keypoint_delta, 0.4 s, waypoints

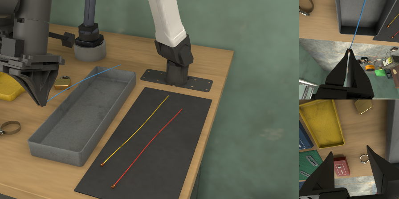R -301 354 745, -4 100 2, 94 5 -33, 75. L -198 359 542, -14 92 -37, 90 -3 -42, 5. Camera 1285, 1 55 84, 100 -2 0

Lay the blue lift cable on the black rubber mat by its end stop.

R500500500500500500500500500 L634497431505502504513502496
